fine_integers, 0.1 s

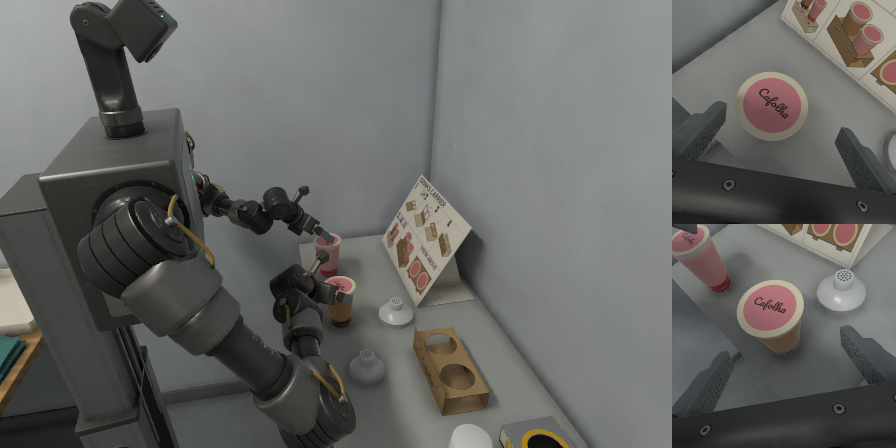R 405 89 174, 53 55 -64, 72 -69 1, 107. L 458 389 187, 62 27 -73, 41 -91 0, 110. Base. Camera 189 -787 863, 24 85 -47, 96 -29 -4
40479,8861,17362,-23750,-10175,-11135,10736,45846,38903,18654,-27322,-5833,-10736,10982,0,0,0

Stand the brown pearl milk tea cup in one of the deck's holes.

40717,8762,17252,-23744,-10160,-11097,10736,46128,38720,18479,-27319,-5832,-10689,10982,-1131,-16,315
